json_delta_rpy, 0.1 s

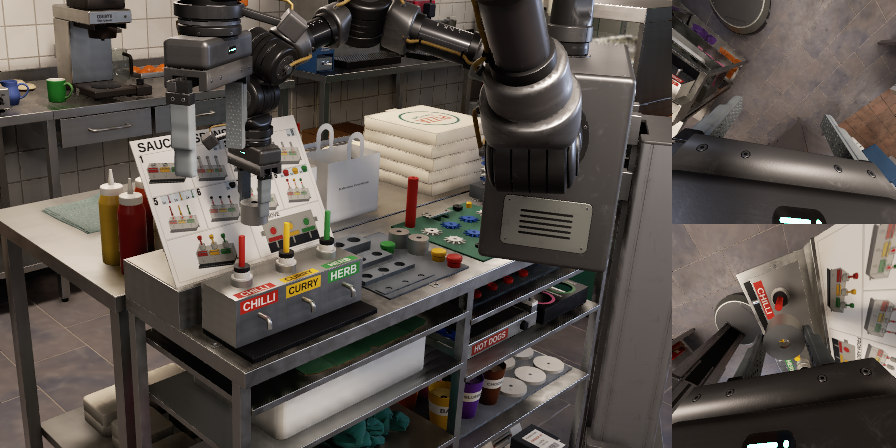R 577 -66 256, 0 0 -100, 83 -56 0, 51. L 387 501 523, 0 0 -100, 0 100 0, 110. Base. Camera 23 1252 746, 27 -90 -34, -95 -30 3

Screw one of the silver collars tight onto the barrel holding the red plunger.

{"right": {"position": {"x": 3.2, "y": 6.9, "z": -6.5}, "grip": 0.41}}
